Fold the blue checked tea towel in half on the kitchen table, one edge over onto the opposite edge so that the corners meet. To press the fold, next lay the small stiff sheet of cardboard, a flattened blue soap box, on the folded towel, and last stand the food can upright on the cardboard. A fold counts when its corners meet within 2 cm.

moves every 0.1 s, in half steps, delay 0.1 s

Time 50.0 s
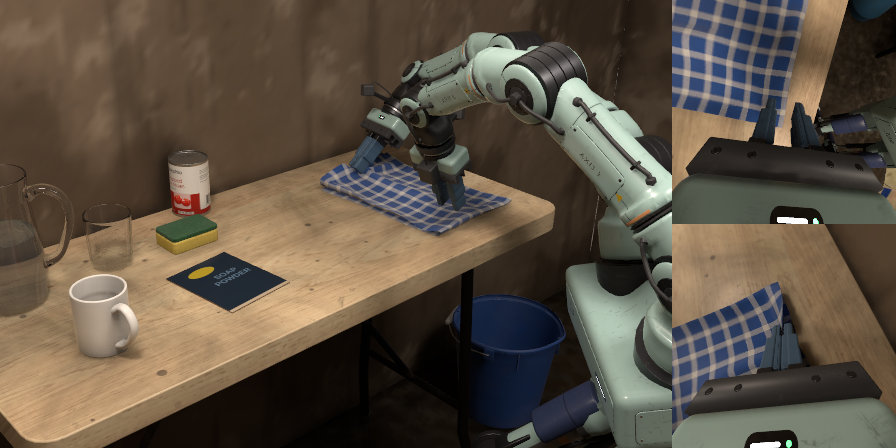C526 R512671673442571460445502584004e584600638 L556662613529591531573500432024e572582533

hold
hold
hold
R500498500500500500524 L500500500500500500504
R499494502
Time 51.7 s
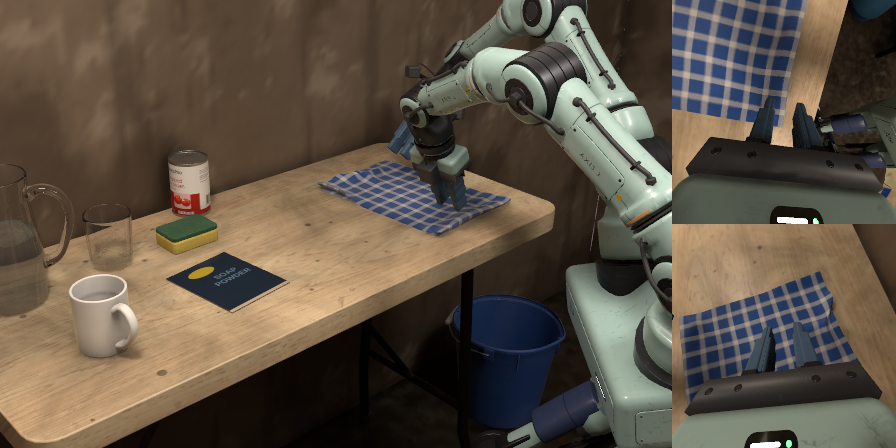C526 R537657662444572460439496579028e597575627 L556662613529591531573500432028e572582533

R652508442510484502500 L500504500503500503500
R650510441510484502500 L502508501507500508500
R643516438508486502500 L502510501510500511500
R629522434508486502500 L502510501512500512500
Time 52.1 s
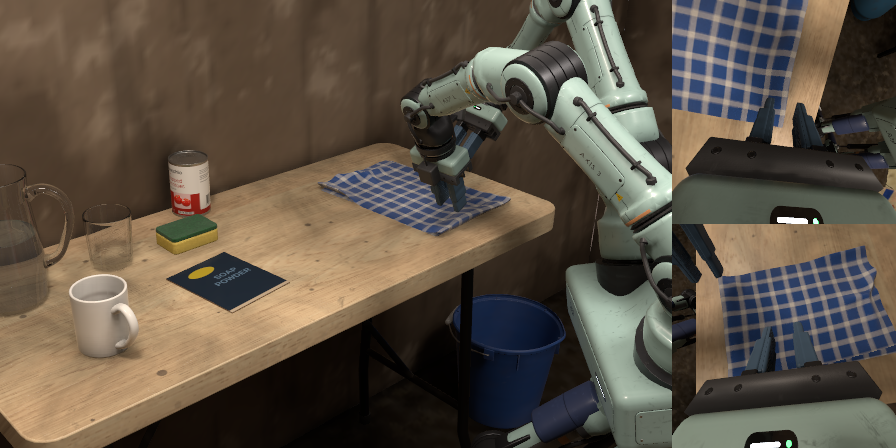C526 R562658652446574461433490573028e604566620 L556662613528591532573502432028e572581532

R603528439506490501500 L499510502510500511500
R574526448504492500500 L501510503510500511500
R543520469
R520510485
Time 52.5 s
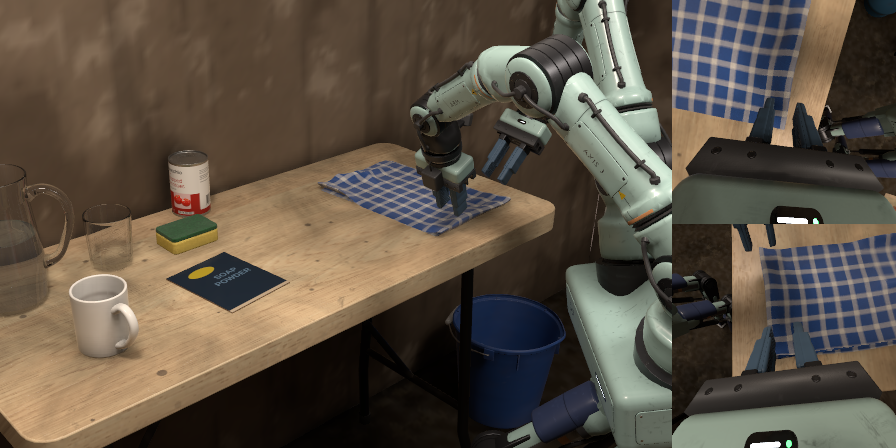C526 R581662642448576461429486569028e608562616 L556664613522590538573511432028e573578530

hold
hold
hold
R503518499503498503500 L499518497503500503500
R503536497506498505500 L500536496506500507500
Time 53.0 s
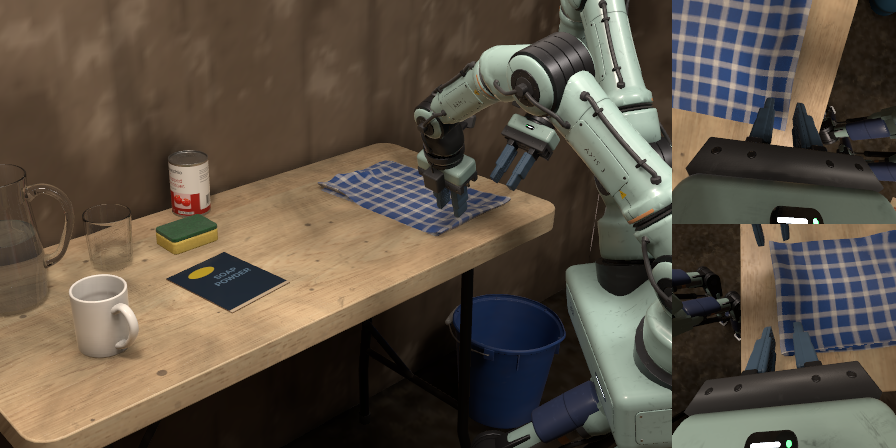C526 R583663640448576460428486568028e608562616 L556664613520590539572514432028e573578529

R503548497506500507500 L500548496506500507500
R501544498505500504500 L500544496506500505500
R500536500 L499536497503498503500
R500528500502500501500 L499528497
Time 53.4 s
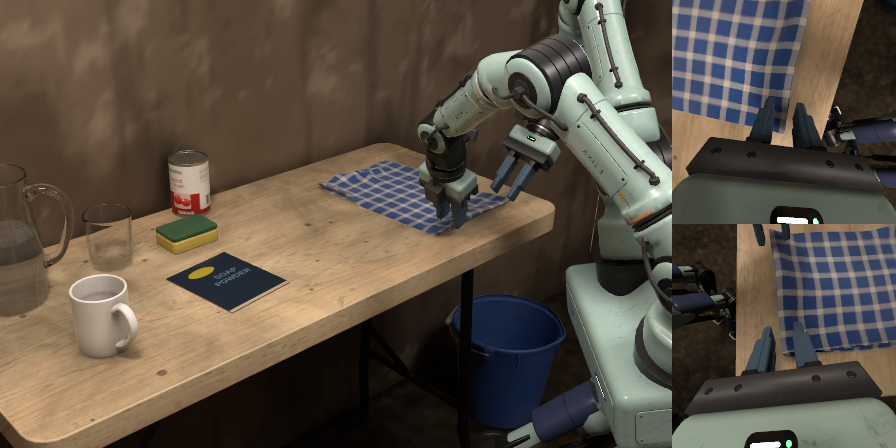C526 R584670640446575462428482567028e608564619 L556671613517589542572518433028e572579529

R499518497 L502518501
L500508500500500500500
R500504500 L500504500
hold
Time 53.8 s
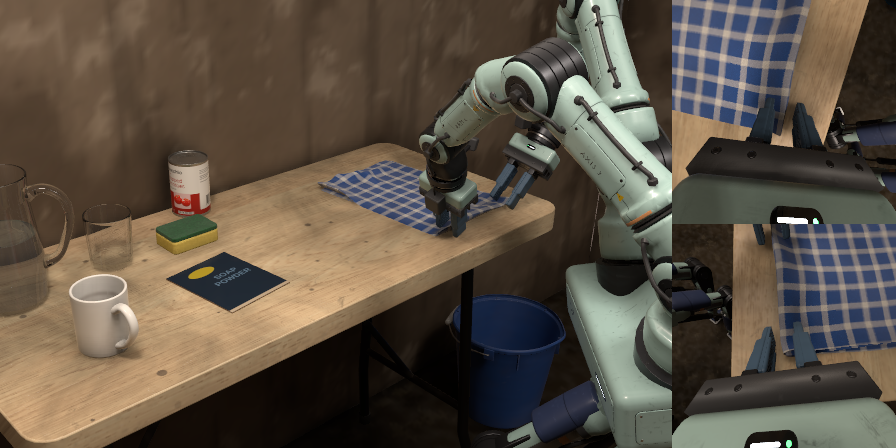C526 R584673640446575463428481567027e608566621 L556674612516589543572519433028e571580530

hold
R500504500500500500473 L500504500500500500472
hold
L499504502
hold
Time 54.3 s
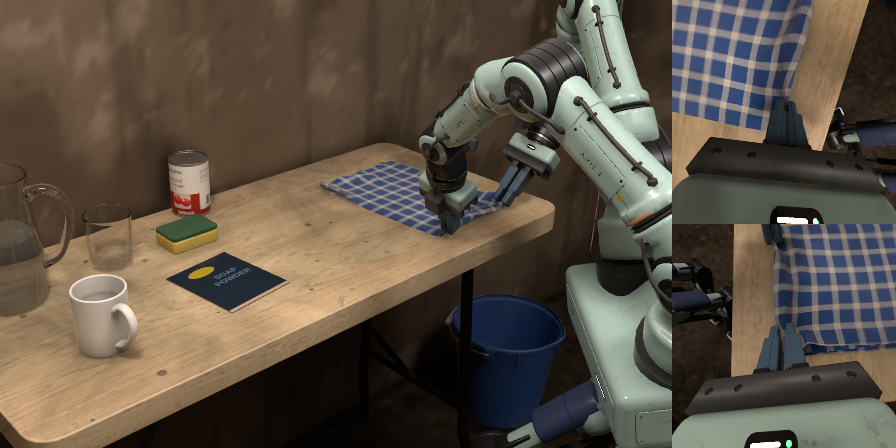C526 R583672639445575462428481567004e608566621 L556674612516589543572519433004e571580530

hold
hold
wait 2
R505482498498500495500 L503478497
R507454494495500491500 L508450493501500503500
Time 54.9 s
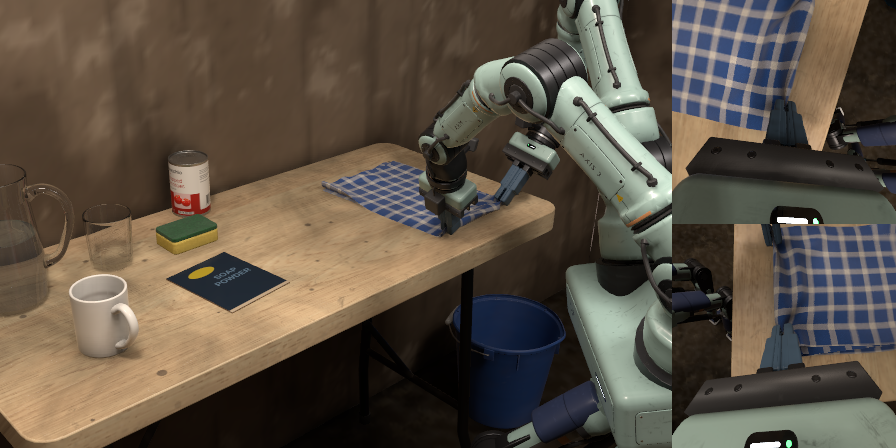C526 R583672639445575463428480567004e608566621 L556674612516589543572519433004e571580530

R511424490493500490500 L512420488
R514408484492500490500 L515406481503500503500
R520402481489500491500 L519404478
R523404478490500489500 L524404476501500503500
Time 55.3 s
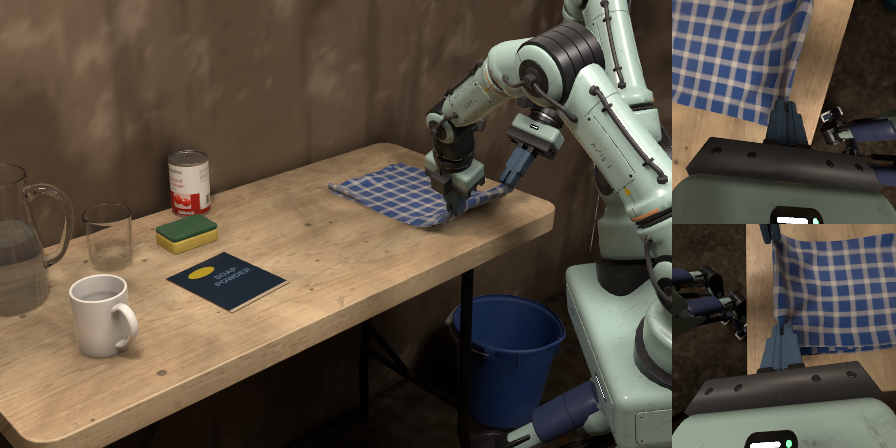C526 R585661638449576460427487568004e609560614 L558662610515589544572521434004e574573526

R530406474490500489500 L530406474501500503500
R531410470490500489500 L531408470503500503500
R532418468489500491500 L532418468
R529430469491500491500 L529430471
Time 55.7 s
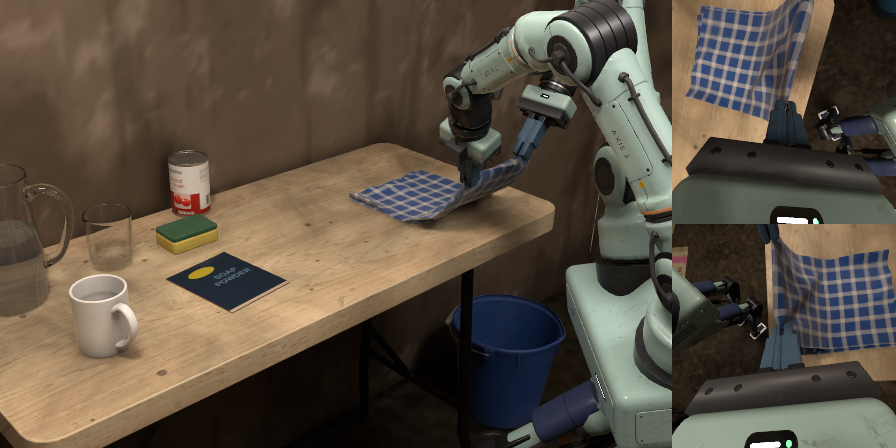C526 R590645633454577456427495568004e611554602 L563646606513588545571523434004e581564517

R521454479 L520454481502500501500
R511476490
R503494497498498499500 L503494497
hold
